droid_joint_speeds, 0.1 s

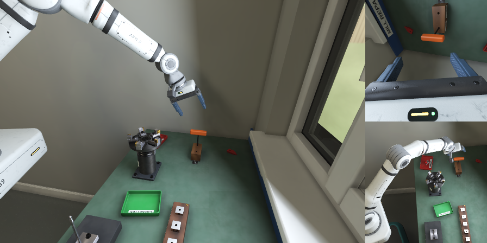R joints -18 42 83 -1 25 127, 753 228 234, 47 15 -87, -85 33 -41, 98. Torso joints 569. Base. Camera 624 -466 514, 12 89 -43, 99 -12 2

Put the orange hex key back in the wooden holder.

[0.02, -0.04, 0.09, 0.13, -0.12, -0.11, 0.11, 0.000, 0.000, 0.000, 0.00]
